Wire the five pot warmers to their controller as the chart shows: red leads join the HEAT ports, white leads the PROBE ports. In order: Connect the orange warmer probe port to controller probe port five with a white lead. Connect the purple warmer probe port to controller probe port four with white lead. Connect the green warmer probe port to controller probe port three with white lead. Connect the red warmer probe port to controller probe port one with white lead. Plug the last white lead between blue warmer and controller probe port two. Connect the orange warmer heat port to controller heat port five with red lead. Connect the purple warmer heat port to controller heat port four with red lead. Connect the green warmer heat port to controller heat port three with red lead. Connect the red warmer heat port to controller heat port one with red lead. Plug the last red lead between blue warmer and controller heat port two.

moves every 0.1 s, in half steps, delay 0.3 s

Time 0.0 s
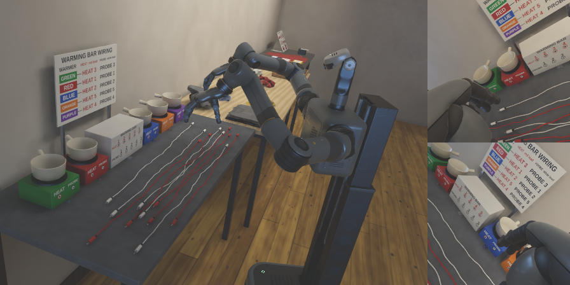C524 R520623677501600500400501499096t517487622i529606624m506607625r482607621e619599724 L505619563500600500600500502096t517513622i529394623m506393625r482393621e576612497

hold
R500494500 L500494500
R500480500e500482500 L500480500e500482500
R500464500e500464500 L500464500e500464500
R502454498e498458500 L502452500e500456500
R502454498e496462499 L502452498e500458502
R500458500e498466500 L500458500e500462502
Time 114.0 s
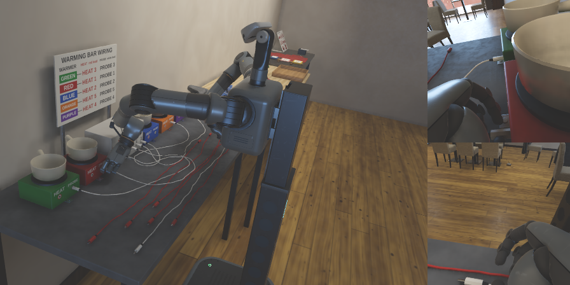C524 R541693687516586549586511451009t517528607i525564609m506544575r487541566e551593721 L412698582461592508504493600006t517470608i525440609m506456574r487459565e454599542

L544500486501498504500t500502500e502490488
L537500489501498504500t500501500e502494492
L531502490e501498494
Re492496498 L522502492500500502500e501500494
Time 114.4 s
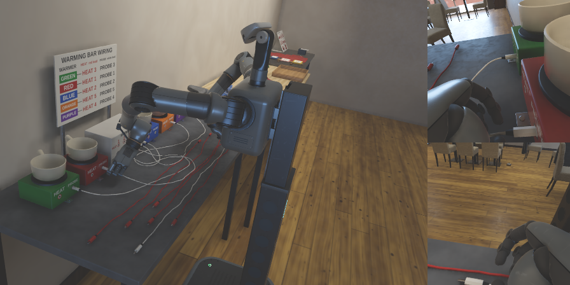C524 R541693687516586549586511451009t517528607i525564609m506544575r487541566e552594721 L420698579457590509503492600009t517472608i525437609m506456575r487460566e454596539

L513500497
hold
hold
hold
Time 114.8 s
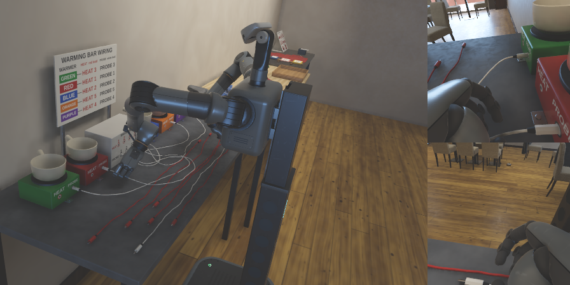C524 R541693687516586549586511451009t517528607i525564609m506544575r487541566e551593721 L425698578456589509503491600009t517471608i526436609m506456575r487460566e454596538

L504484499
L509468494500498500500
L516456481500496500500
L521450468500492500500
L526452452500480502500
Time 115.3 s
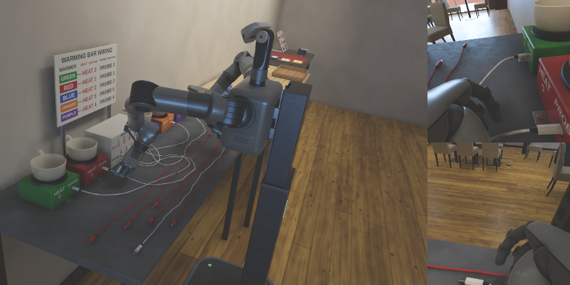C524 R541693687517586549586511451009t517528607i525564609m506544575r487541566e551593721 L426696578456589509502491600009t517471608i526436609m506456575r487460566e455593537

L529458441500468502500
L530468433500464502500
L529474428498464502500
L529480426498464500500
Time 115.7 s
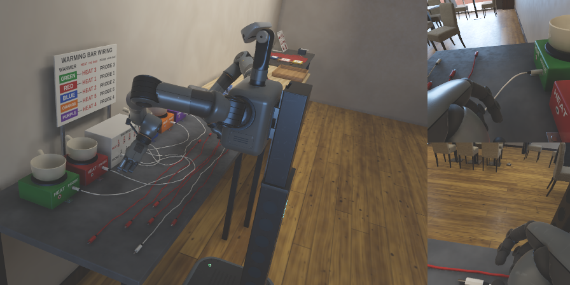C524 R541693687516586549586511451009t517528607i525564609m506544575r487541566e551593721 L432684567454589502488491599009t517471608i526436609m506456575r487460566e458587527

L531486427500464502500
L533492427498464502500
L533498427498464502500
L534502425500464502500
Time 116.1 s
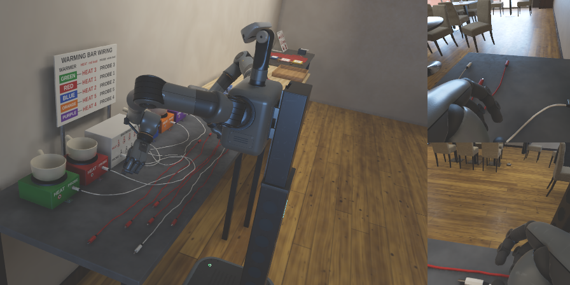C524 R541693687517586549586511451009t517528607i525564609m506544575r487541566e551593721 L438680553454588491465491593009t517471608i526436609m506456575r487460566e464585515

L534506425500464502500
L534510425498464502500
L535512428498464502500
L535512428500464500500
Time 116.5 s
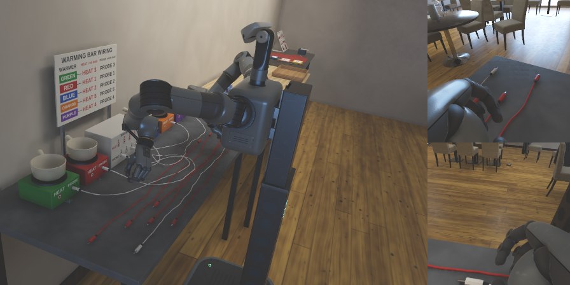C524 R541693687517586549586511451009t517528607i525564609m506544575r487541566e551593721 L445679536456587478441491580009t517471608i526436609m506456575r487460566e471585503

L533510427500464500500
L534512425498464502500
L533516427498464502500
L533518429500464502500
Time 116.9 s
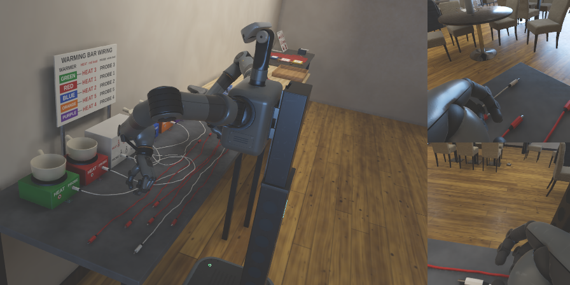C524 R541693687517586549586511451009t517528607i525564609m506544575r487541566e551593721 L453682520463587467422490561009t517471608i526436609m506456575r487460566e480586493

L533522429500464502500
L530524433500466502500
L527526438500470502500
L523524448500478502500
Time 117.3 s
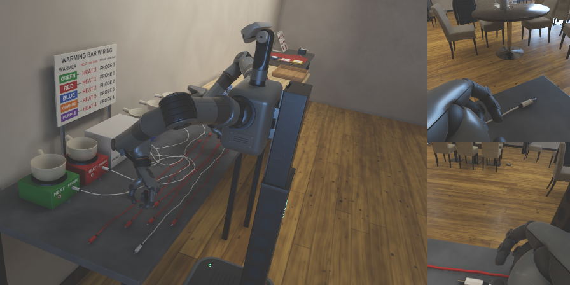C524 R541693687516586549586511451009t517528607i525564609m506544575r487541566e551593721 L462686501474586456407489534009t517471608i526436609m506456575r487460566e490586486

L521522457500486500500
L515516468500494500500
L511512478
L506506489
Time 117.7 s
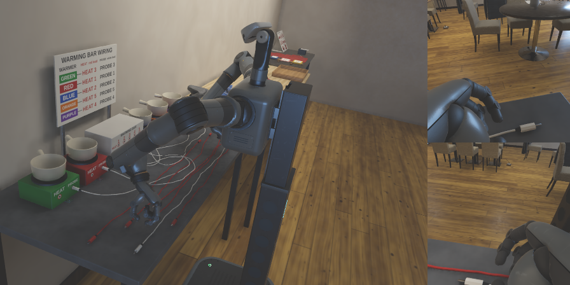C524 R541693687516586549586511451009t517528607i525564609m506544575r487541566e551593721 L468691489482586452402489517009t517471608i526436609m506456575r487460566e495587483

hold
hold
hold
R502508511 L498510491500498500500
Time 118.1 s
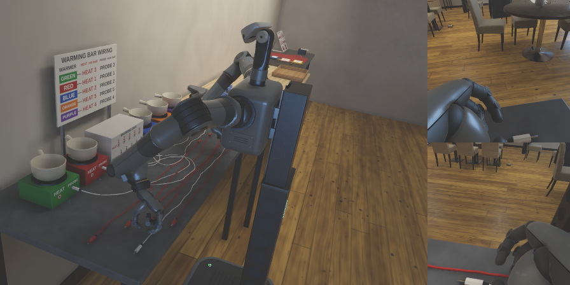C524 R541693687516586549586511451009t517528607i525564609m506544575r487541566e551593721 L469693486482585451402488517009t517471608i526436609m506456575r487460566e497587482

R506520522 L494520480
R507530528500502500500 L493530474500498500500
R504536529 L493538474500498500500
R503538523 L496540479
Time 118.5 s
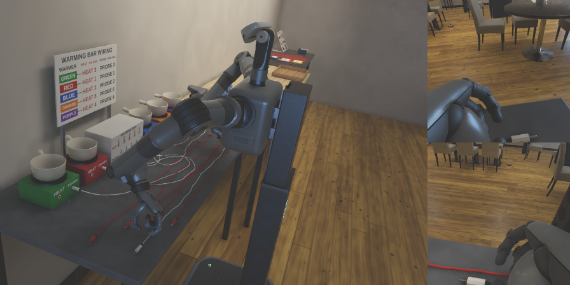C524 R542695690516586549586511451009t517528607i525564609m506544575r487541566e552594721 L469695484482585451402489516009t517471608i526436609m506456575r487460566e495588483

R503536513 L497536487
R503528507 L499528494
R500520502 L500520498
R500510500
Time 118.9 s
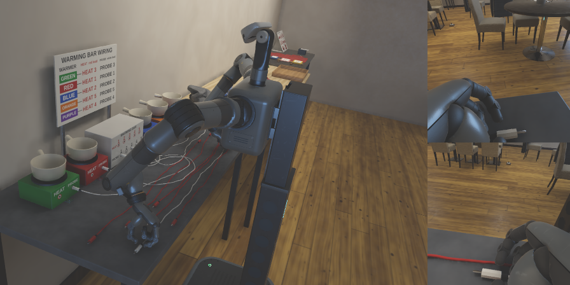C524 R543703694517586548586511450009t517528607i525564609m506544575r487541566e550597721 L468704480483585451402489515009t517471608i526436609m506456575r487460566e490591485

Rt500502500i500497500r500500501 Lt500497500i500503500
R498508502t500505500i500495500 Lt500494500i499505500
Lt500495500i499505500
Ri500495500 Li500506500
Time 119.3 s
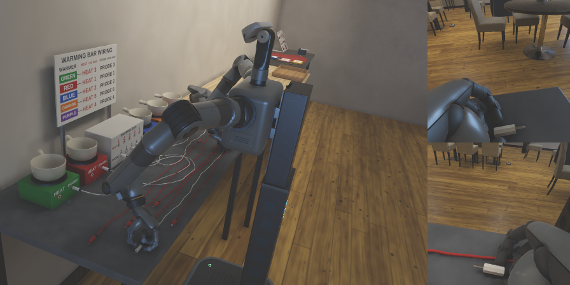C524 R543705694517587547586510450007t517529607i525562609m506544575r487540566e550598721 L468705479484586452402490515007t517470608i525437609m506456575r487461565e489591485

Rt500502500i500495500 Li500506500
Rt500502500 Lt500503500i500501499
Rt500499500i500499500 Lt500499499i500504498
Rt501503499i500496498m500500498r500501500 Lt500495498i499507496m500500497r500499498
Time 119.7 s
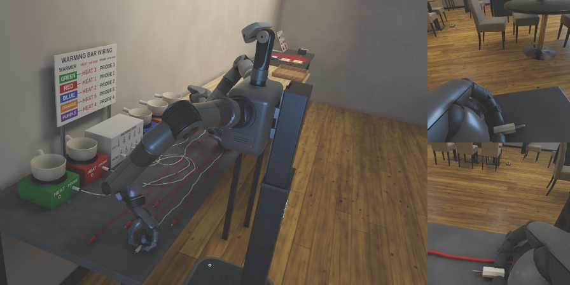C524 R543705694517587547586510450001t517533607i525558609m506544575r487540566e550598721 L468705479484586452402490515001t518467608i525443610m506456575r487460565e490591485

Rt501506497i500493496m500500497r500500497 Lt501492497i499508496r500500497
Rt501507497i499492496m500500497 Lt501492497i499507496m500500497r500500497
Rt501507497m500500497r500500497 Lm500500497r500500497
R495496503m500500497r500500497 L494500501m500500497r500500497
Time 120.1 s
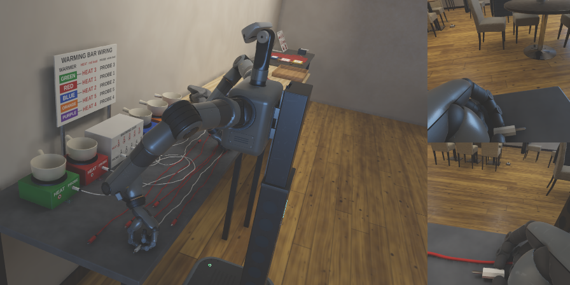C524 R543705694517587547586510450000t518534607i525556608m506544573r487540565e550598721 L468705479484586452402490515000t517467607i525445608m506456572r487460564e490591485

R495486503m500500497r500500497 L494490501m500500497
R498480502m500500497r500500497 L496480499m500500497r500500497
R502476500t501505498i500495498m500500497r500500497 L500476500t502494498i500505497m500500497
R503474496t501503499i500497499m500500497r500501498 L504472501t502497499i500503499m500500497r500499498
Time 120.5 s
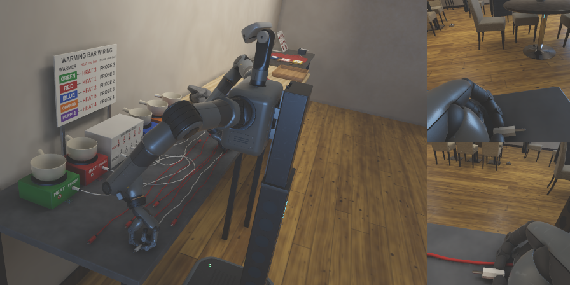C524 R543704695517586548586511450000t517534607i525555608m506544569r487540561e551597721 L468704479483586451402489515000t516467607i525445608m506456568r487460560e490591485

R499470496 L504470503t501497499
R497466493m500501499r500502500 L503466507r500498500
R497466493 L500466508
R499478496 L501480504
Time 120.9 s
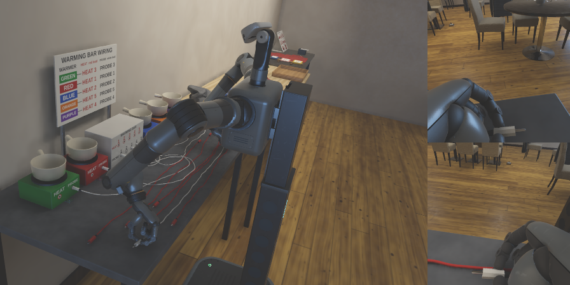C524 R543698694517586548586511450000t517534607i525556609m506544566r487541558e554594721 L468698480483585451402489515000t517467607i525445609m506456565r487459558e495589483

L502494500
hold
hold
hold
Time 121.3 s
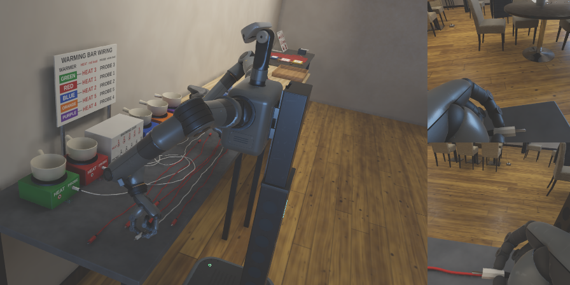C524 R543693693517586548586511450000t517534607i525556609m506545566r487542558e556592721 L468693481482585451402488515000t517467607i525445609m506456565r487458558e498587482

hold
R492492498t501506498i500494497m500499501r500500501 L499494516t502494497i500506496m500500501
R480482496500498500500t501510496i499491495 L497486534t502490496i499510494
R471476494500490502500t502511495i499490494m500500499r500500499 L496478550500506500500t502488495i499511493m500499500r500500499
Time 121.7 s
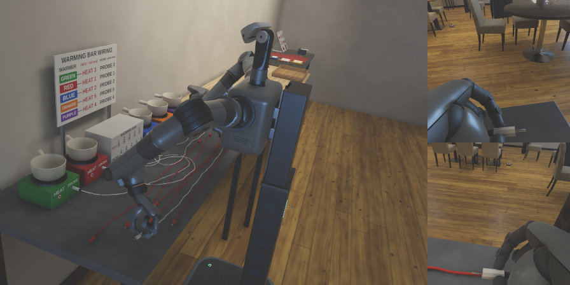C524 R542693693517586548586511450000t517534607i525556609m506545566r487542558e556592721 L468694481483585451402489515000t517467607i525445609m506456565r487458558e498587482

R467472493498482502500t502512495i499489494m500501498 L495474562500512500500m500499499
R463472492495476503500r500501498 L495470575502520498500m500499498
R459472492495472505500m500500499e477484493 L495466585502528498500r500499499
R457476491495470505500i499489493m500500499 L495468593502530498500
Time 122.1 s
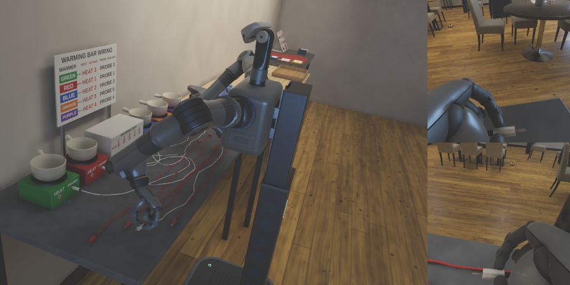C524 R537688692513586549589512456000t516534607i525555609m506545565r487542558e554591721 L467689491480585452403488519000t516466607i525445609m506455565r487458558e496587482

R455482491495470503500 L494474597502532498500
R451488490495472503500 L494482599500532498500t504488494i499512492
R451492492495472505500 L492490600502532498500
R451496492495470505500 L494498601502532498500t504488495i499512493r500500499
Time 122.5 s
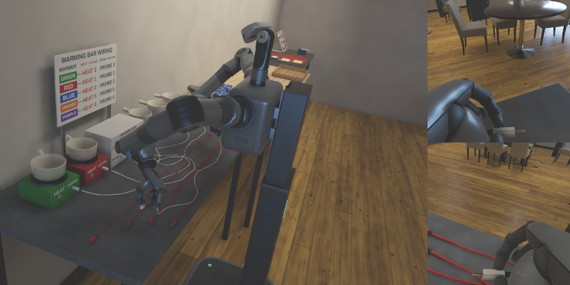C524 R527683690499589546596513477000t516535608i525555609m506545564r486543557e549588720 L466682511471587459409489541000t515466607i525446609m506455564r486457557e489587487

R451500490495470505500 L494504599502532498500t504486494i499513492e427514567
R451504490495470505500 L494506599502532498500t504489495i499511493e429512577
R453508492493470505500 L494508599502532498500t505486493i499513491
R453510492493470505500 L494510601503532496500t505484491i499515489
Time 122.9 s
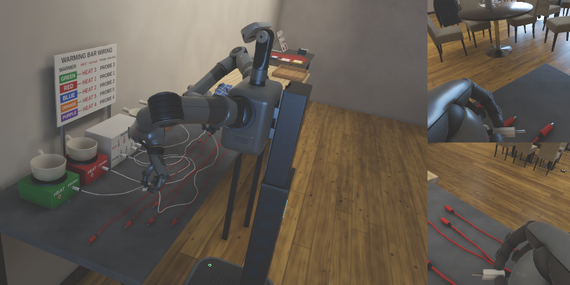C524 R515682688486590541599516498000t516535608i525555609m506545564r486543557e542588718 L464682534463587468422489562000t515466607i525446609m506455564r486457556e473590499

R453510490495472505500 L494510601505532497500t504486493i499513491m500500499
R451510492495472505500 L492508598504534499500t504489495i499511493
R451510492495470505500 L492508598504534499500t505487493i499513491
R453510492495470505500t504512494r500500499 L492508598504532499500t505487494
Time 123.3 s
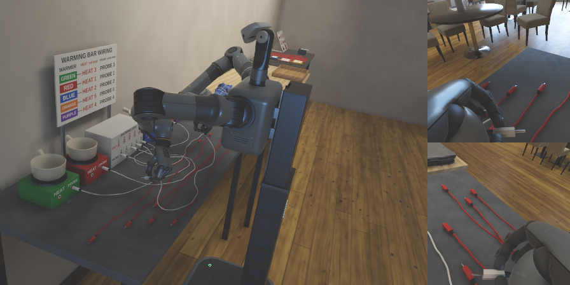C524 R502685686474591531596520521000t515535608i525555609m506545564r486543557e536588716 L461684559458589481442489580000t515465607i525446609m506455563r486457556e460594518

R452510494495470505500e480496490 L492508598502532500500t504488494i499512492
R452512496495470505500 L492508598502534498500t505485492i499514490
R451514498495470505500 L492508598504534499500t505483491i499516488e495508583
R453516501495472505500 L490508598504532499500t506481489i499518486e500502580
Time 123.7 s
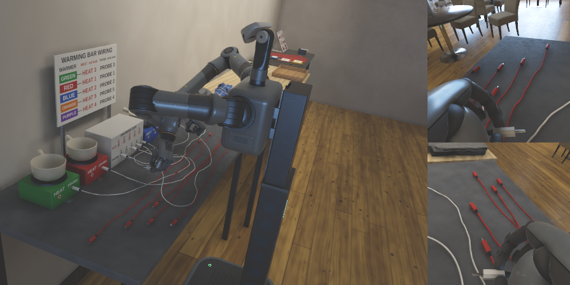C524 R493687684466592521589524539000t516535608i525555609m506545564r486543556e531588714 L460686579455589492460488591000t516466607i525446609m506455563r486457556e454598538

R453514503494472507500 L488510598504532499500t506479488i498520485
R452516506493470505500t505514492i499487491 L477516593504532499500t507477486i499522483
R453518509495470505500t505516491i499485489 L466520585504530499500t507477486
R453518511495472505500t506519490i499483488 L454524566502524500500
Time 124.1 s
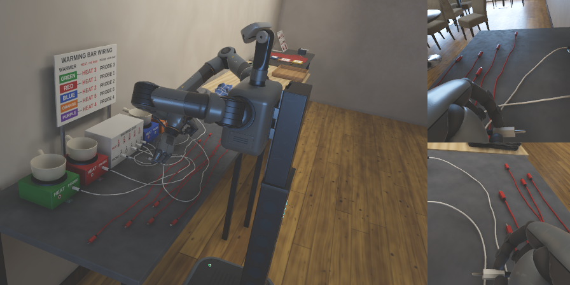C524 R481691684459591509577529556000t516535608i525555609m506545564r486543556e528589713 L457688601456590505484487598000t515465607i525446609m506455563r486457556e454600556

R455520511495474505500t506521488i499481486 L449528549502516500500
R461518510497484504500t506523486i498479484 L450526533502510500500
R467516510t506523485i498478483 L457522520502504500500
R476512509t506522487i498480484 L465518509
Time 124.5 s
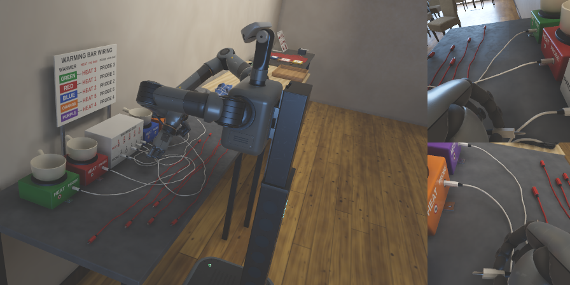C524 R471695686456590496562534570000t516535607i525555609m506545564r486543556e527591713 L448693617459590513501486599000t514465607i525446609m506455563r486457556e456603566

R482508507t507517490i499483488m500500499 L476512507t508479487i499520483
R491504504t506513493i499487491m500501498r500501499 L487506503t507482490i499517487
Rt506510495i499489493 Lt507487494i499513491m500500499r500499499
Lt506489495i499511492
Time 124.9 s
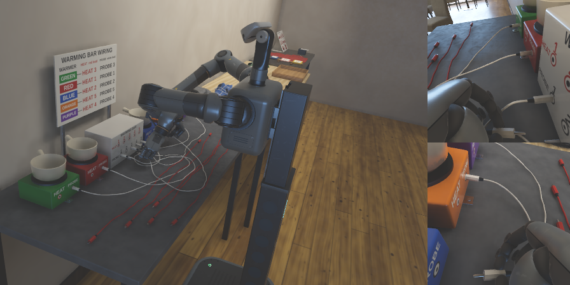C524 R465698688455589495561535571000t515536607i525554609m506545563r486543556e525593712 L440697621459590514503486599000t514465607i525446609m506455563r486457556e457606568

Rm500499501r500499500
Lm500500501r500501501
hold
hold
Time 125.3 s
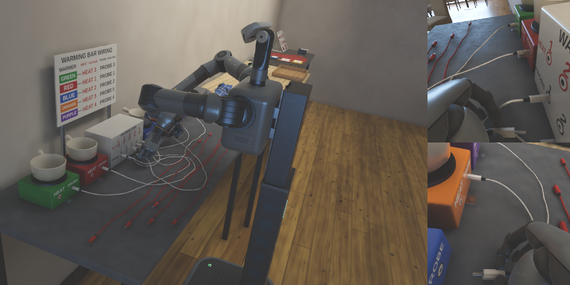C524 R465698688455589495561535571000t516535607i525555609m506545562r486543555e525594712 L440697621459590515503485599000t516466608i525446609m506455562r486456555e457606568

hold
hold
hold
hold
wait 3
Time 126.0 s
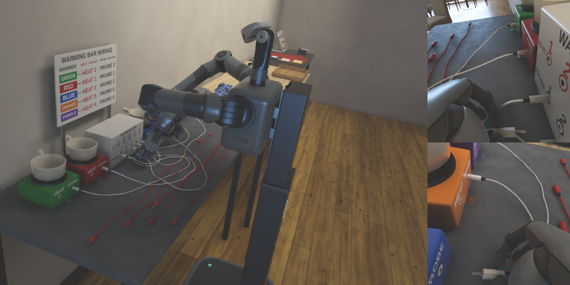C524 R465698688455589495561535571000t516535607i525554609m506545563r486543555e525594712 L440697621459590515503485599000t516466608i525446609m506455563r486457556e457606568

hold
hold
hold
hold
